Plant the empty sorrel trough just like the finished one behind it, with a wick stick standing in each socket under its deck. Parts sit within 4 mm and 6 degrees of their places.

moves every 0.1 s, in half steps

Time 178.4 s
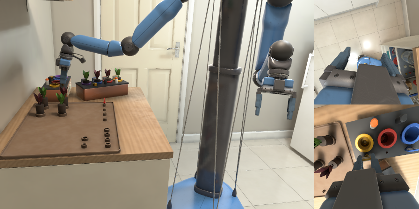C520 R379601605483598497480499598026e469547600 L606584469491593463403500525094e628568558

R503512501
R503512501
R500510500
hold
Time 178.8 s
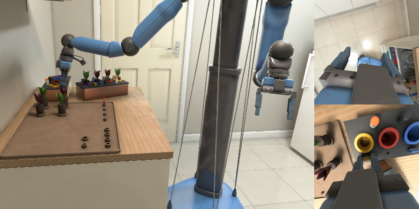C520 R379604605483598497480499598026e469547600 L606584469491593463403500525094e628568558

hold
R500500500
hold
hold
R500500500500500500514
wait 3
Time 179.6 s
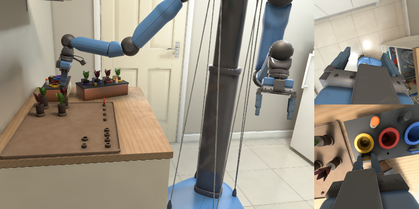C520 R379604605483598497480499598035e469547600 L606584469491593463403500525094e628568558

hold
hold
R501498502
R501492502
R500486500
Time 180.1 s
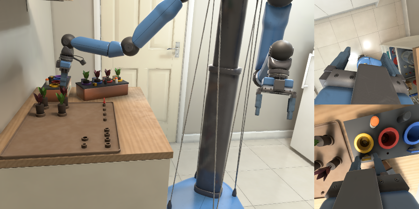C520 R379603606483598497480499598040e469547600 L606584469491593463403500525094e628568558

R500476500
R502468499
R515466494
R532470488
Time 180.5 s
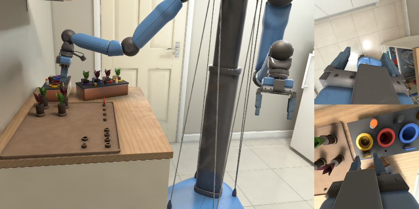C520 R380597605482598497480499598040e470547600 L606584469491593463403500525094e628568558

R557482478
R578496470
R590508468
R592514467499498498500
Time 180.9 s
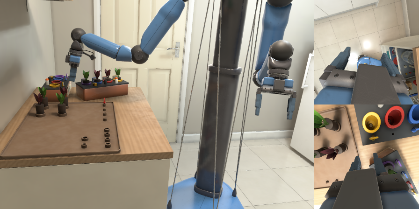C520 R396595599482598497480499598040e484557597 L606584469491593463403500525094e628568558

R592516464
R593516466
R593516466
R592516464
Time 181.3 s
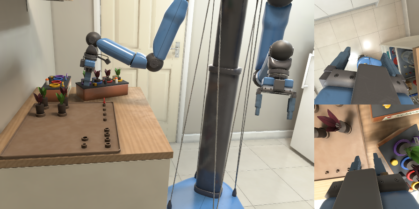C520 R416598592483598497480499598040e503565595 L606584469491593463403500525094e628568558

R589518466
R584522469
R569526475
R550528482499498498500
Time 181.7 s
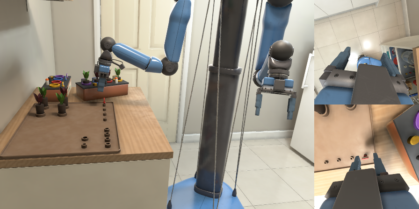C520 R435603585483598497480499598040e521568595 L606584469491593463403500525094e628568558

R529526490
R511522496
R503512498
R500504500
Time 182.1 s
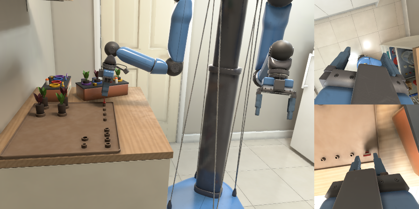C520 R439608584483599496479500598040e526569595 L606584469491593463403500525094e628568558

hold
hold
hold
R500510500500502500500
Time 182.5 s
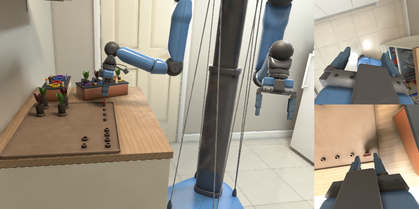C520 R439608584483599496479500598040e526569595 L606584469491593463403500525094e628568558

R500522500
R501532502500502500500
R501536502
R501528502
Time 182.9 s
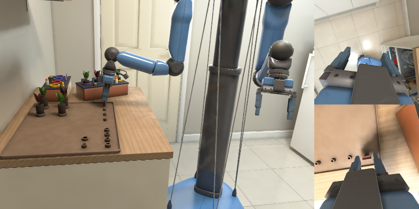C520 R439615584483599497480500598040e527569595 L606584469491593463403500525094e628568558

R500518500
hold
hold
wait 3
R500500500500500500483
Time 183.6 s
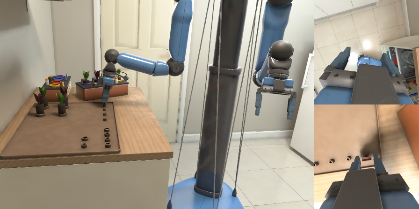C520 R439617584483599497480500598040e527569595 L606584469491593463403500525094e628568558

hold
hold
hold
hold
hold
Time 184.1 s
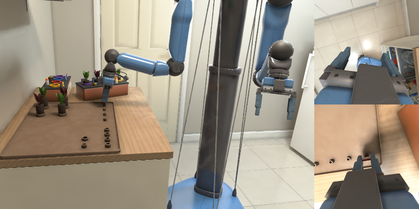C520 R439617584483599497480500598027e527569595 L606584469491593463403500525094e628568558

R501496502500500500496
R500490500
R500484500
R500476500
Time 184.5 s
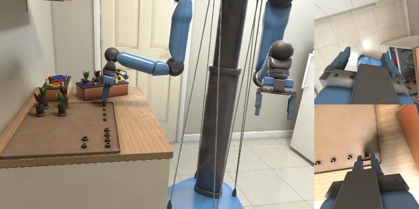C520 R439614584483599497480500598026e527569595 L606584469491593463403500525094e628568558

R489466502
R472458503
R447458506
R422464509
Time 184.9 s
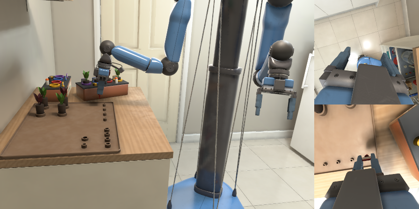C520 R430605585483599497480500598026e519568594 L606584469491593463403500525094e628568558

R405470512
R401476514
R403478520
R404478531
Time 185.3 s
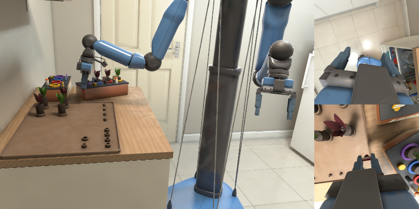C520 R408600589484599497480500598026e498563594 L605584469491593464403500525094e628568558

R409476542
R416476554
R425478565
R433478575
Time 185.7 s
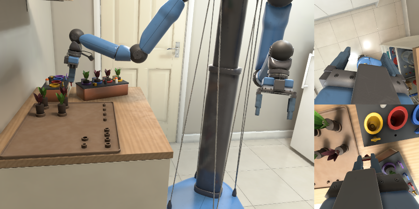C520 R390596601484599496480500598026e480555598 L606584469491593464403500525094e628568558

R440480580
R447482583
R453490574
R462500562
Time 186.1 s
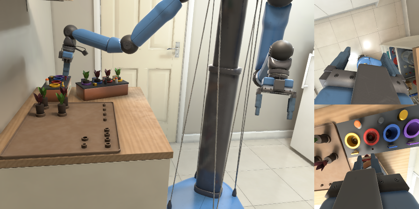C520 R379593618484599496480500598026e468545605 L606584469491593463403500525094e628568558

R473510541
R486516520501500502500
R495514508
hold
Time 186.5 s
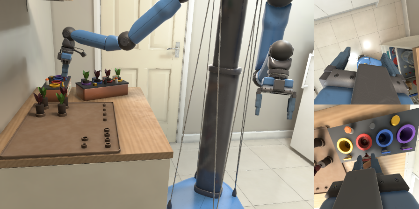C520 R376596622483598497480500598026e464541608 L606584469491593463403500525094e628568558

hold
hold
hold
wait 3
R502502499
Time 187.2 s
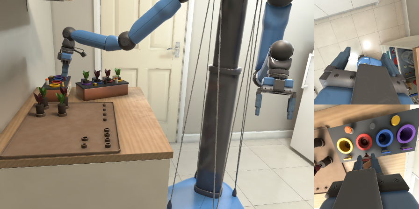C520 R376596622483598497480500598026e464541608 L606584469491593463403500525094e628568558

R501506497
R500508496
R499510498
R500510500
